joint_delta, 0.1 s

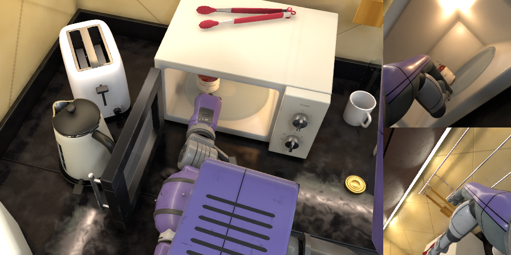R joints 56 42 -14 113 -105 34 -113, 571 -118 415, 20 98 -4, 97 -20 12, 96, tips 15 -12 123, 21 106 124, 4 106 125, -13 107 122. L joints 25 15 7 95 -6 -19 12, 576 341 54, 62 23 -75, -77 -3 -64, 0, tips 21 -44 80, 17 -49 125, 6 -44 75, -10 -40 66. Torso joints 428. Camera -84 181 887, 57 18 -80, 32 -95 2

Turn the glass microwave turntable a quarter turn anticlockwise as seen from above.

R500500500499500500500500 L491485486514493507494500t501500500i500500500m500500500r500500500
